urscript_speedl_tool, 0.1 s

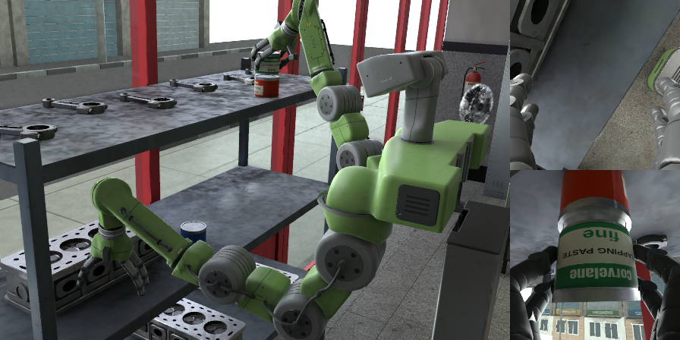R 46 200 1775, -40 70 59, -84 -1 -55, 72, tips 19 -44 147, 18 44 147, -18 42 146, -18 -42 146. L -319 664 1152, -9 97 24, 99 11 -7, 126, tips 18 74 147, 18 -74 147, -18 -74 147, -18 74 147. Camera 1861, 1 31 95, 100 -3 0

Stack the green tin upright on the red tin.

speedl(in_tool([0.000, 0.000, 0.000, 0.00, 0.00, 0.00]), a=5) # right
rq_move(139) # right
set_thumb([0.000, 0.000, 0.000]) # right
set_index([0.000, 0.000, 0.000]) # right
set_middle([0.000, 0.000, 0.000]) # right
set_ring([0.000, 0.000, 0.000]) # right
speedl(in_tool([0.000, 0.000, 0.000, 0.00, 0.00, 0.00]), a=5) # left
rq_move(0) # left
set_thumb([0.000, 0.000, 0.000]) # left
set_index([0.000, 0.000, 0.000]) # left
set_middle([0.000, 0.000, 0.000]) # left
set_ring([0.000, 0.000, 0.000]) # left
